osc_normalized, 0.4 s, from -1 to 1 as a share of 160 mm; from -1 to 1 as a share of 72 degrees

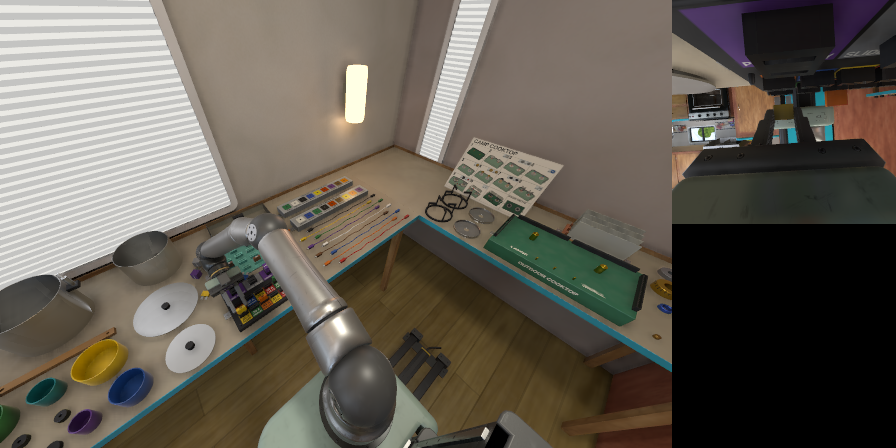R 476 111 65, -91 0 -42, 0 -100 0, 27. Base. Camera -4 97 773, 56 -47 -68, -65 -76 0

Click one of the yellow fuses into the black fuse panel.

[0.002, -0.001, -0.041, 0.000, 0.000, 0.000, 0.99, 0.000, 0.000, 0.000]
